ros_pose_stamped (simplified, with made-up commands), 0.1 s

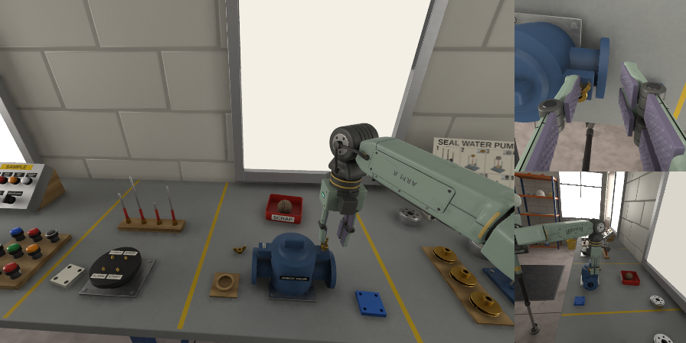R 692 -154 951, -1 1 -100, 10 -100 -1, 38. Base. Camera 246 6 1367, 88 6 -48, 6 -100 0
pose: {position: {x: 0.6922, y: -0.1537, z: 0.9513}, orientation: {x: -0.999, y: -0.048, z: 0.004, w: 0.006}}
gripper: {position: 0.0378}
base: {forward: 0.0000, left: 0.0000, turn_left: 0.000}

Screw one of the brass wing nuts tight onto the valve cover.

pose: {position: {x: 0.6853, y: -0.1712, z: 0.9513}, orientation: {x: -0.999, y: -0.046, z: 0.002, w: 0.003}}
gripper: {position: 0.0365}
base: {forward: 0.0000, left: -0.0001, turn_left: 0.000}
